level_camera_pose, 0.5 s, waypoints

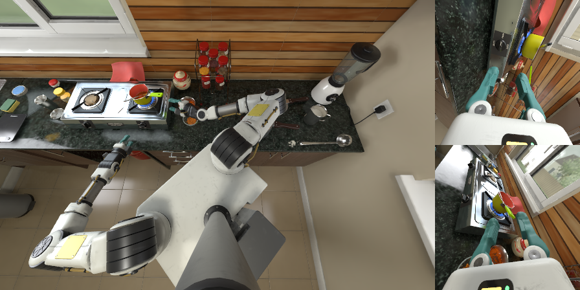R -237 633 471, -90 13 41, 9 -87 49, 30. L -495 745 315, 1 45 89, 1 -89 45, 30. Camera 913, 0 93 36, 100 0 0
R441658368410513541509413549030 L376686329501545589501411545030

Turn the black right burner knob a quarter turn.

done
